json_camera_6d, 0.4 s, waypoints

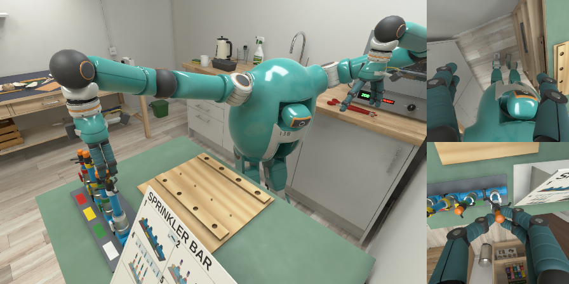R -259 68 545, 2 87 49, 63 37 -69, 7, tips 0 -12 145, 12 12 146, -12 12 147. L 506 -129 787, -2 84 54, -93 18 -31, 126, tips 0 75 145, 12 -74 147, -12 -74 147. Base. Camera 635, 2 -84 -53
{"right": {"position": [-0.259, 0.068, 0.545], "rotation": [0.780, -0.326, 0.535, 0.626, 0.371, -0.686], "gripper": 0.007, "thumb": [0.000, -0.012, 0.145], "index": [0.012, 0.012, 0.146], "middle": [-0.012, 0.012, 0.147]}, "left": {"position": [0.506, -0.129, 0.787], "rotation": [0.358, 0.506, -0.785, -0.934, 0.177, -0.311], "gripper": 0.126, "thumb": [0.000, 0.075, 0.145], "index": [0.012, -0.074, 0.147], "middle": [-0.012, -0.074, 0.147]}, "base": [0.000, 0.000, 0.000]}

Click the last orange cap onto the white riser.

{"right": {"position": [-0.262, 0.074, 0.552], "rotation": [0.780, -0.318, 0.539, 0.626, 0.370, -0.687], "gripper": 0.000, "thumb": [0.000, -0.006, 0.143], "index": [0.012, 0.006, 0.144], "middle": [-0.012, 0.005, 0.144]}, "left": {"position": [0.506, -0.129, 0.787], "rotation": [0.358, 0.505, -0.785, -0.934, 0.178, -0.311], "gripper": 0.126, "thumb": [0.000, 0.075, 0.145], "index": [0.012, -0.074, 0.147], "middle": [-0.012, -0.074, 0.147]}, "base": [0.000, 0.000, 0.000]}
